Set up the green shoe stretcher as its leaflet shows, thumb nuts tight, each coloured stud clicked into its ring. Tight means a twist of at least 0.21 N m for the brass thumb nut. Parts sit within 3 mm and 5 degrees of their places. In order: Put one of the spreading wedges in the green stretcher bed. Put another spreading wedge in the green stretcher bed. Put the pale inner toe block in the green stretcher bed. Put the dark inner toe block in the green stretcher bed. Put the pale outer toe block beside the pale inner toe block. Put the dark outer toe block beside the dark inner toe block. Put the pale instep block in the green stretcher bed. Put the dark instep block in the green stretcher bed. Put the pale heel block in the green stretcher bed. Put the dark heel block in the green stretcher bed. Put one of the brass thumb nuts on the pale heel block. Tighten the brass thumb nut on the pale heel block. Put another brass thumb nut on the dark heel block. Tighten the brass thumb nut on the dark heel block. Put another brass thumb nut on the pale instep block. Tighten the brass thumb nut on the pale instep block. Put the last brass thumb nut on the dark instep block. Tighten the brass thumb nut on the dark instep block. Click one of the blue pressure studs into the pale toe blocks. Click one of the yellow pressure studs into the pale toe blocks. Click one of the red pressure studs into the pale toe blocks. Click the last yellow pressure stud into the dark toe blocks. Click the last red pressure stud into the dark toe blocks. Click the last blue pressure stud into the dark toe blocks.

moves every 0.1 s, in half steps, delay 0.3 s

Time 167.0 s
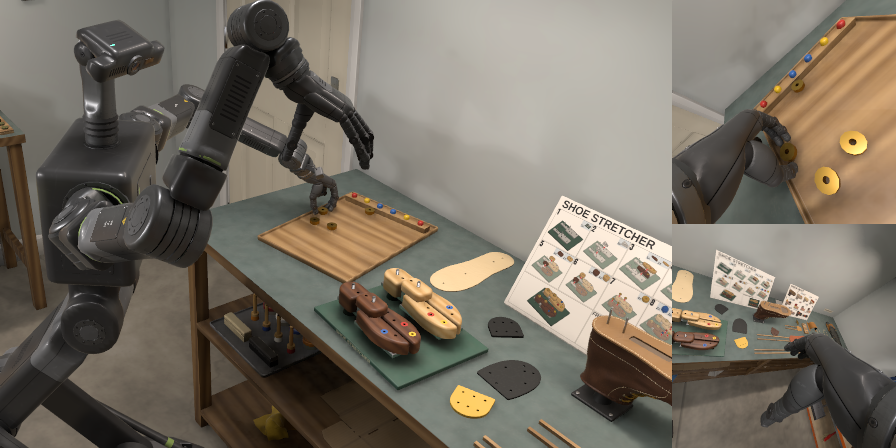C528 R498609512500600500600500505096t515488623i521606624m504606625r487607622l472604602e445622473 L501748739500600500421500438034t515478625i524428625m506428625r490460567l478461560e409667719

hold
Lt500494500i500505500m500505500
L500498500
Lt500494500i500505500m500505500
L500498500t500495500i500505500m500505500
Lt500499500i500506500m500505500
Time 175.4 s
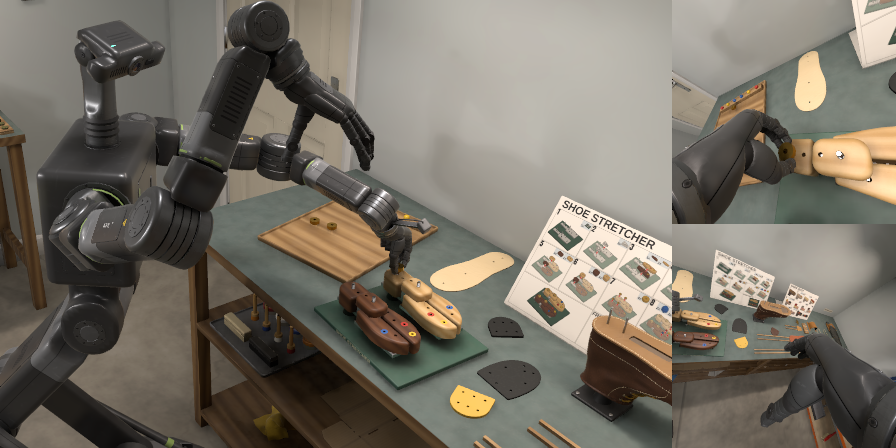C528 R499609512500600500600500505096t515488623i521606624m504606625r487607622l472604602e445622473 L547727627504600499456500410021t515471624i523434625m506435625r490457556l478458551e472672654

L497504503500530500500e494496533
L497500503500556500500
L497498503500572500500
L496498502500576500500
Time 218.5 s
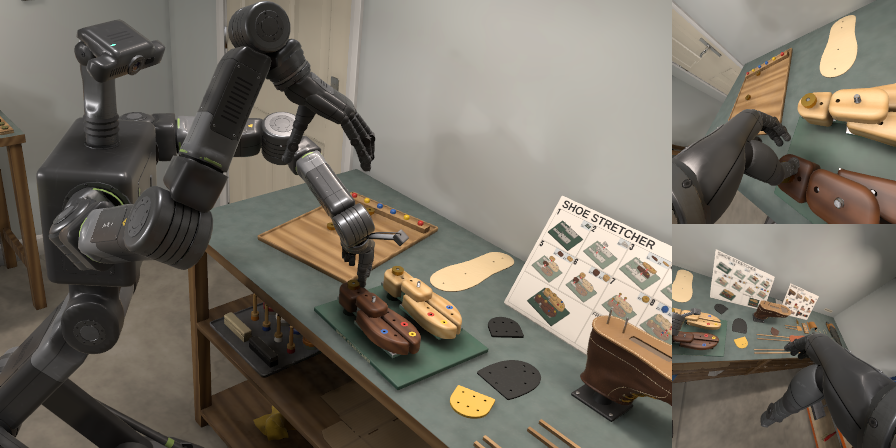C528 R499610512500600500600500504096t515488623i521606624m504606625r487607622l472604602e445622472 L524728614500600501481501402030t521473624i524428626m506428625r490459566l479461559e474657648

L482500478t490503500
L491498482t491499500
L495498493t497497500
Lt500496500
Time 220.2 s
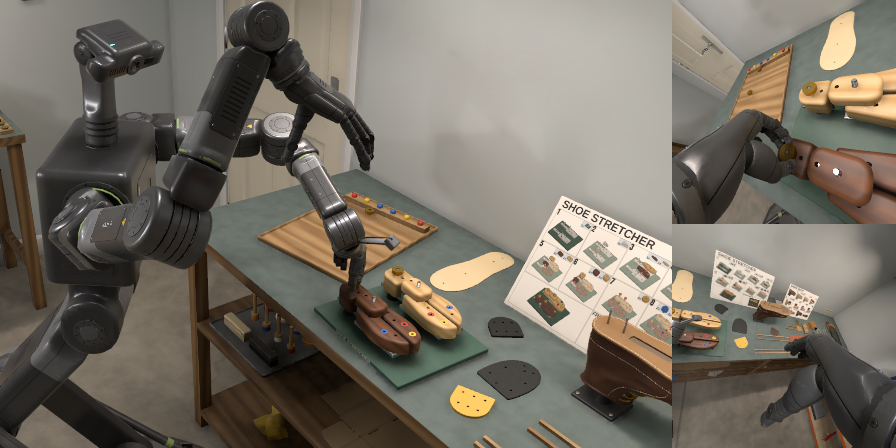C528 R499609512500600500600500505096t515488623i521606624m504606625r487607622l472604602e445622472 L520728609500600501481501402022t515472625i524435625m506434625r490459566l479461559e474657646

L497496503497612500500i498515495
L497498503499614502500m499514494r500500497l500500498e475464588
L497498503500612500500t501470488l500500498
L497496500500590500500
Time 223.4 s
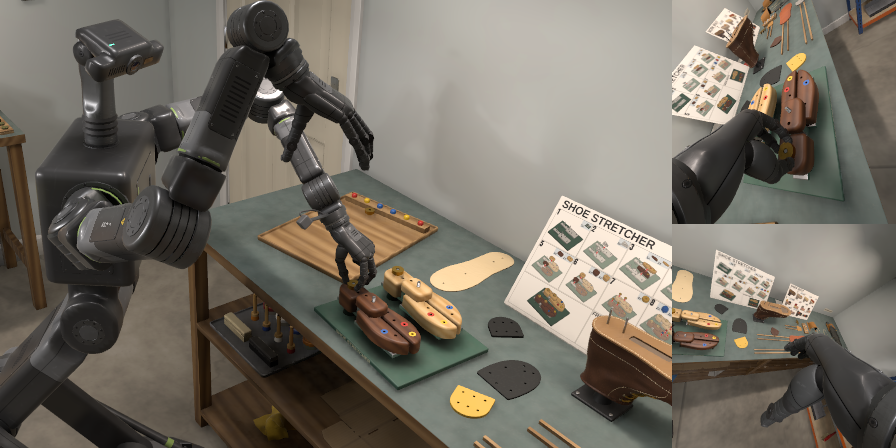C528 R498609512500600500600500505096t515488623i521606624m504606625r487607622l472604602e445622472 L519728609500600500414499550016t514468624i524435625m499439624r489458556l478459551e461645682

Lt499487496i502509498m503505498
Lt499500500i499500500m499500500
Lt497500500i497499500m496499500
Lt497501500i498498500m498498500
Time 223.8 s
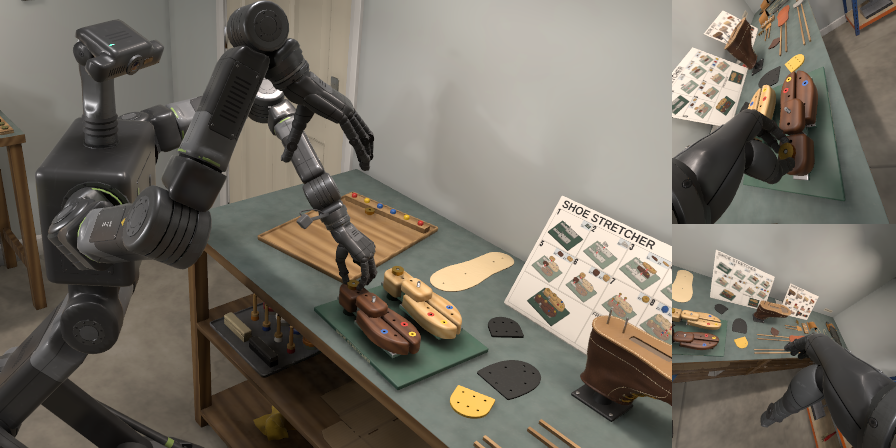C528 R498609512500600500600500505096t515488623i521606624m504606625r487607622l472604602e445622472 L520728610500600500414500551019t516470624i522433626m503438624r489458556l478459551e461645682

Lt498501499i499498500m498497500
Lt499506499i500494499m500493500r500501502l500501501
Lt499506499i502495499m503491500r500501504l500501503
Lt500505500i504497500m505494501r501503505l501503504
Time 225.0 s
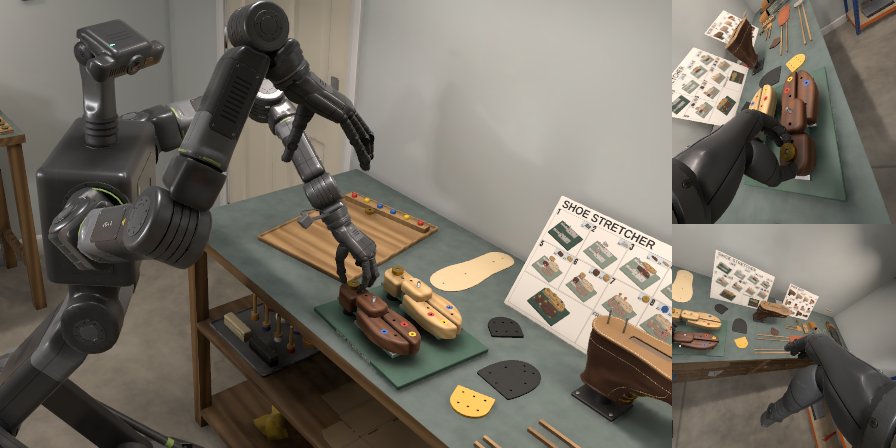C528 R499609512500600500600500505096t515488623i521606624m504606625r487607622l472604602e445622472 L520728609500600500413500550034t515478625i523429625m506429625r490459564l478461558e461645682

hold
L499498502
hold
Lt500495500i500505500m500505500
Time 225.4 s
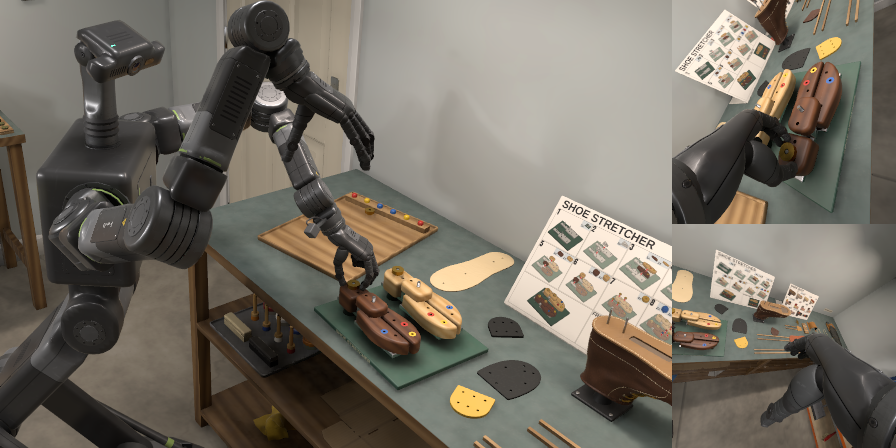C528 R499609512500600500600500505096t515488623i521606624m504606625r487607622l472604602e445622473 L520729609500600500402500518033t515477625i523429626m506429625r490460566l479461560e463650680

hold
Lt500495500i500506500m500505500
Lt500495500i500501500m500505500
Lt500499500i500502500m500501500
Lt501483495i499509497m500507497r500500499l500500499
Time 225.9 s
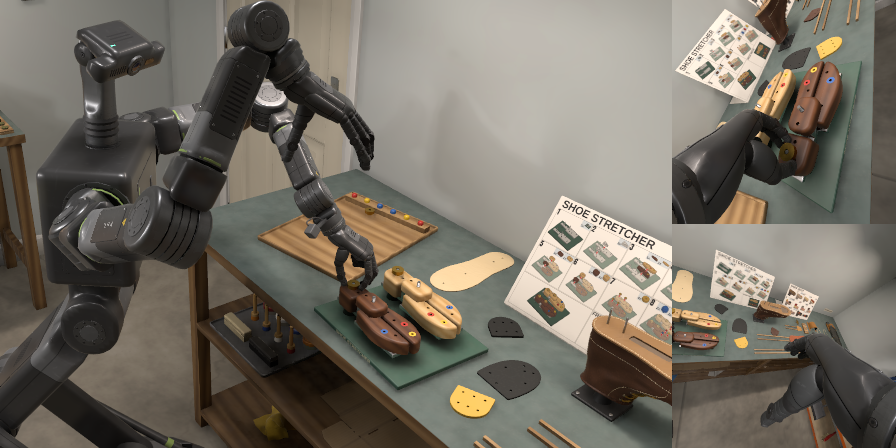C528 R499609512500600500600500505096t515488623i521606624m504606625r487607622l472604602e445622472 L520729609500600501402500518025t515473625i524433626m506433625r490460566l479461560e463650680

Lt503468487i498517494m500514493r500500497l500500497
Li498517494l501500497
L499498502500514500500t504469488i497517495m499515494r500500497
L499498502500540500500t504469487i497518494r500500497l501499497
L497498500499562502500t504467485i497519493m499516493e486486520
L496498502499570502500t502466485r500500497
L497498500500556500500t500463482i496522492m501517492r500499497l500500498
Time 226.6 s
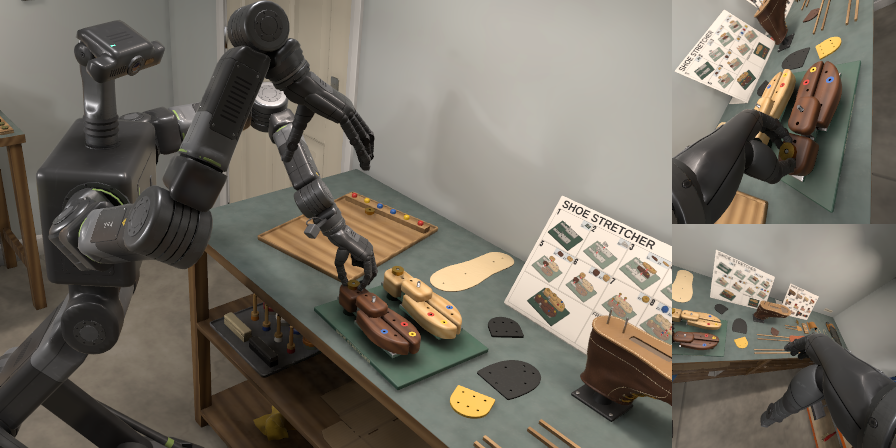C528 R499609512500600500600500505096t515488623i521606624m504606625r487607622l472604602e445622472 L520729609500600501402500521020t515470624i524435625m506435625r490460563l479461557e463650680

L497498497498532499500t498461479i496524490m501518491l500500498e500486497
Li496525490r500499497l500500498
Lt494461480l500499498
Li495522491r500499498
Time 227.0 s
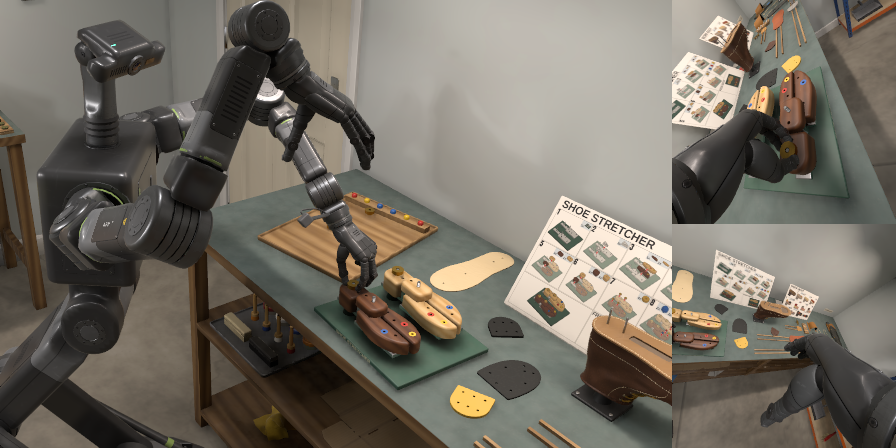C528 R499609512500600500600500505096t515488623i521606624m504606625r487607622l472604602e445622472 L520729610500600501420500560018t523469624i524434626m505438624r490459559l479460554e461646683

L496498499500504500500
L496498499502520501500t494460479r499499499l500499499
L497498500500534500500
L497496500500530500500t493461479r500499499
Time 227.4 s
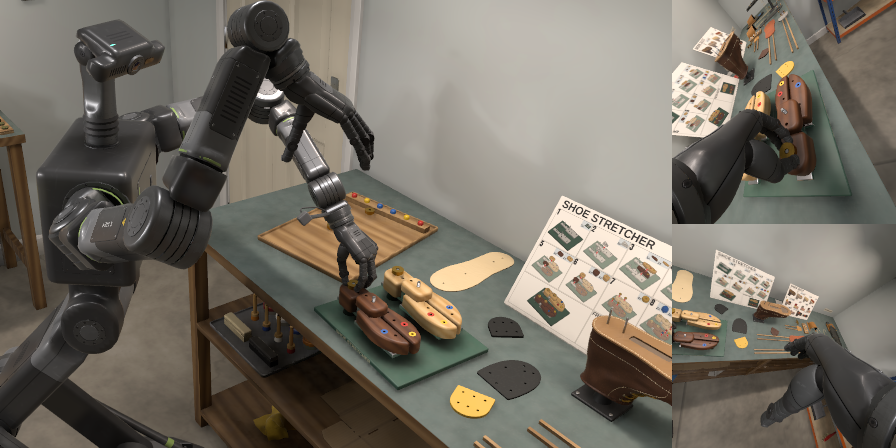C528 R499609512500600500600500505096t515488623i521606624m504606625r487607622l472604602e445622472 L520729609500600500422500562017t522469624i525436625m505437624r490458557l479459551e461646683

hold
Lt491461479r500499500
hold
Lt490461479
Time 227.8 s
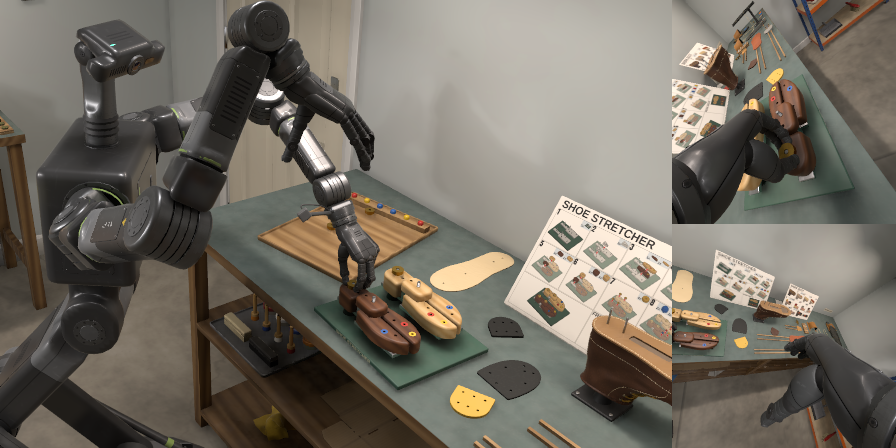C528 R499609512500600500600500505096t515488623i521606624m504606625r487607622l472604602e445622472 L520729609500600500432500573017t523469624i524436625m505437624r490458556l478458551e461647683

hold
Lt489461479
L496498502
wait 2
Lt494480493i499511497m500510497
Lt500501500i500501500m500501500
Li500499500m500499500
Lt499501500i500499500m500498500
Lt498501500i500498500m500498500
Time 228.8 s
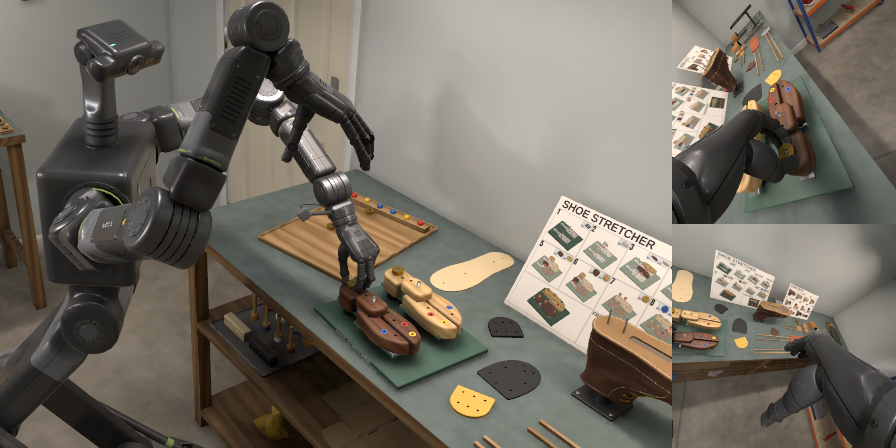C528 R499609512500600500600500505096t515488623i521606624m504606625r487607622l472604602e445622472 L520729609500600500433500574017t523469624i524435625m505437624r490457556l478458550e461647683

L496498502t499502500i500498500m500498500
Lt496509500i500493500m501492500r500502503l500501503
Lt494508500m501491499r500501503
Lt494506500i500496500m501493500r500502507l501502506
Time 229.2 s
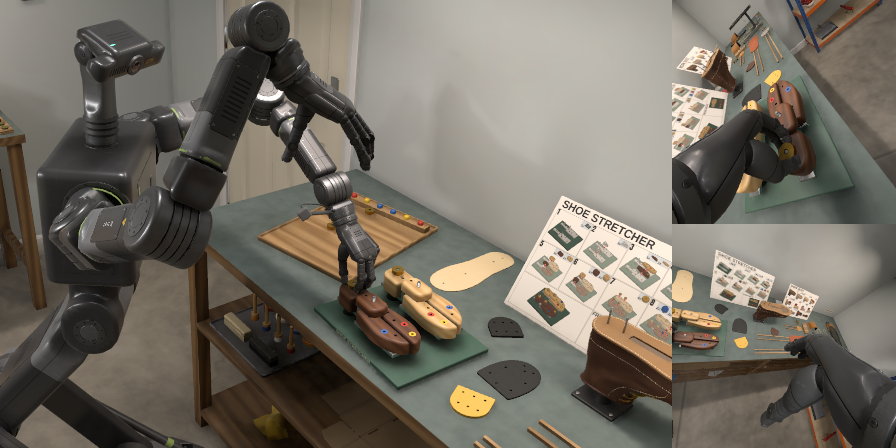C528 R499609512500600500600500505096t515488623i521606624m504606625r487607622l472604602e445622472 L520729609500600500433500575022t524471624i524433626m505434625r490457556l478458550e460647683

Lt495501500i500501499m501500500r500500504l501501503
L499484502i500502500r500501503
L497458503r500500502l500500502
L496438525500498500500
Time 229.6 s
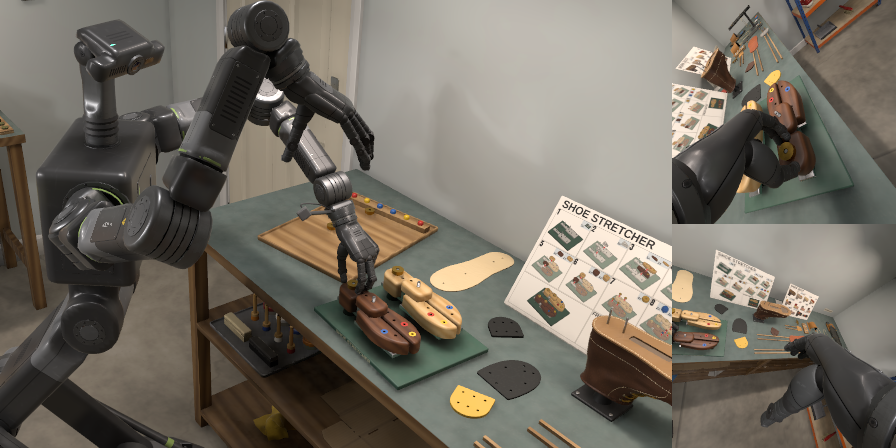C528 R499609512500600500600500505096t515488623i521606624m504606625r487607622l472604602e445622472 L520729609500600500434500575038t517479624i524426626m506425625r490459561l478460555e460647684

L492438558500496500500r500500502
L490454595500492500500r500500502l500500502e446486564
L487476621500490500500e437500572
L486492635500488500500r500501501e426510576
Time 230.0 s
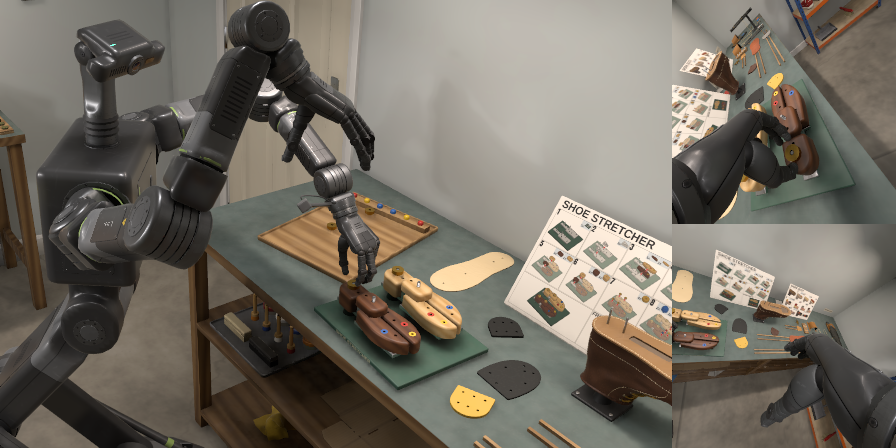C528 R499609512500600500600500505096t515488623i521606624m504606625r487607622l472604602e445622472 L520722611500600500433500575035t516478624i524428626m507428625r490459564l478461557e458645686

L486498635500488500500r500501501l501500501e426518569
L486502635500488500500e428524560
L486496635500488500500e424524556
L484498634500488500500e430522546
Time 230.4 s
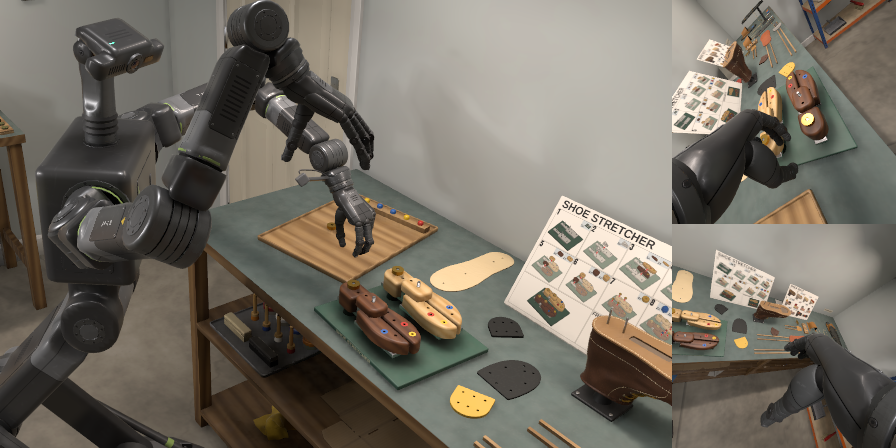C528 R498609512500600500600500505096t515488623i521606624m504606625r487607622l472604602e445622472 L517716636500600500428500569035t515478624i524428626m507428625r490459566l478461559e442645703

L486498635500488500500e436522538
L488498636502488501500e439518531
L486498635502488501500e449518525
L486500632500490500500e454516519
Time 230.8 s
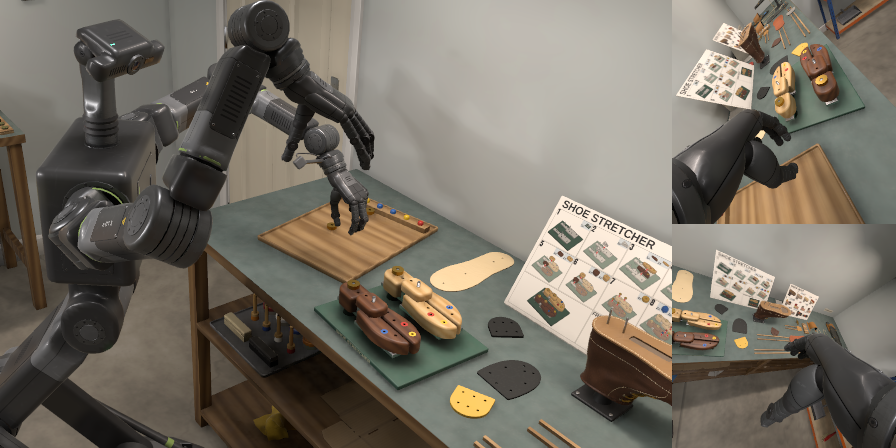C528 R499609512500600500600500505096t515488623i521606624m504606625r487607622l472604602e445622472 L515716659500600500423500564035t515478624i524428626m507428625r490460566l479461560e431648711

L487506634500490500500
L487518631500488500500
L488532626502488501500
L489552609502490501500
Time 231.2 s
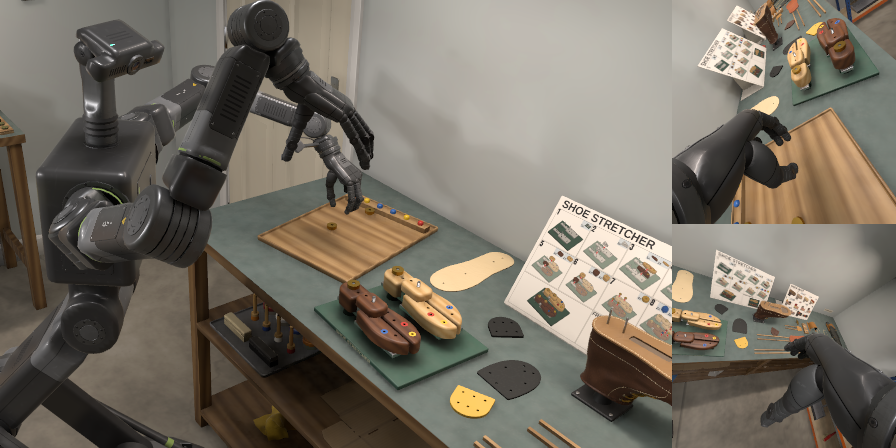C528 R498609512500600500600500505096t515488623i521606624m504606625r487607622l472604602e445622472 L512717690500600500418500557035t515478624i524428626m507428625r490460566l479461560e418653717

L491572588502492501500
L495578560501494498500
L498570532e516520493
L498548512
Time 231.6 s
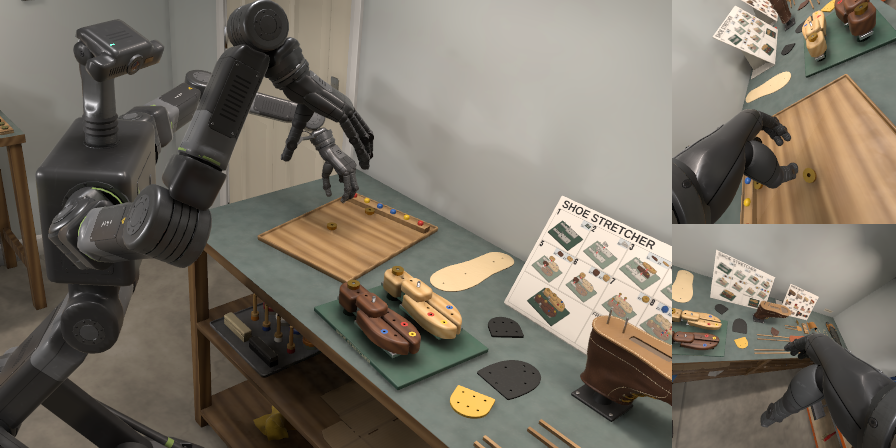C528 R498609512500600500600500505096t515488623i521606624m504606625r487607622l472604602e445622472 L510725714500600500414500551035t515478624i524428626m507428625r490460566l479461560e417658718

L497522500
hold
hold
hold
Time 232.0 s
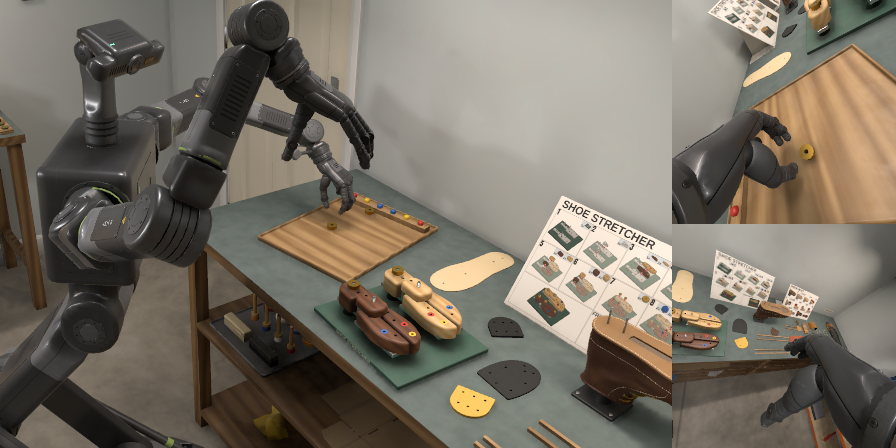C528 R498609512500600500600500505096t515488623i521606624m504606625r487607622l472604602e445622472 L510737720500600500413500549035t515478624i524428626m507428625r490460566l479461560e420661717

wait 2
L500498497
L501496496
L502496494
hold
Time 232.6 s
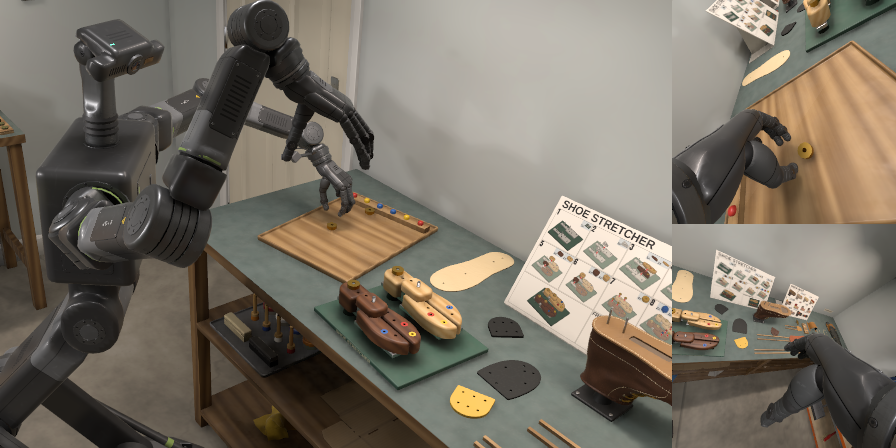C528 R498609512500600500600500505096t515488623i521606624m504606625r487607622l472604602e445622472 L509738720500600500413500549035t515478624i524428626m507428625r490460566l479461560e420661717

hold
hold
L495506491
L491516485
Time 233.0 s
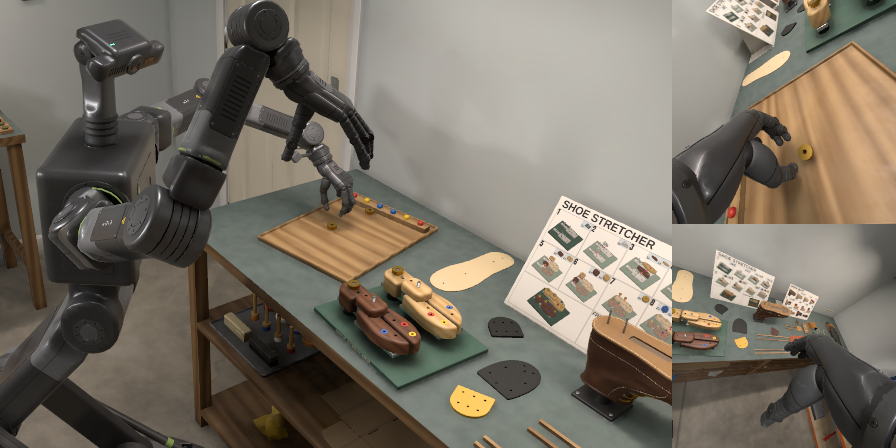C528 R498609512500600500600500505096t515488623i521606624m504606625r487607622l472604602e445622472 L510738720500600500413500549035t515478624i524428626m507428625r490460566l479461560e420661717

L489526481
L491530485
L495532491
L497530495
L500526497
